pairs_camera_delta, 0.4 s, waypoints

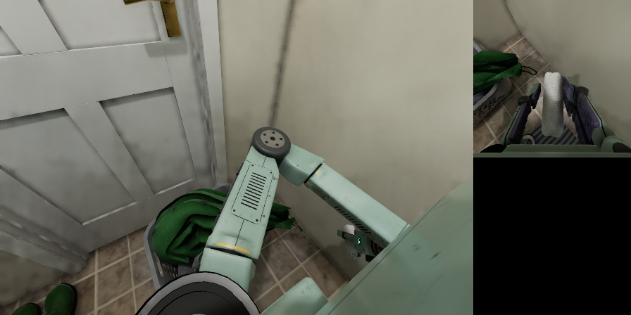R 370 254 548, 8 25 96, 98 15 -13, 41. Head -30 44. Camera 1026, 0 -72 -69

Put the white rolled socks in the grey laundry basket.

position x=-91 y=-96 z=+23 rotation rx=+4.7 ry=-19.6 rz=-17.7 grip=-10
